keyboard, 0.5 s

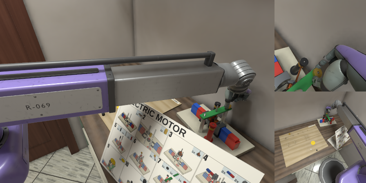R 378 450 539, 0 100 0, 69 0 73, 4, tips 15 29 122, 21 61 122, 6 33 79, -9 30 72, -17 31 62. Base. Camera 584, -2 57 82, 100 3 0

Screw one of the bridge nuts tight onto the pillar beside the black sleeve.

> w1 e9 x4 thumb 2 4 -2 index 0 -2 -1 middle 1 -1 -6 ring 0 -1 -6 little 0 1 -5
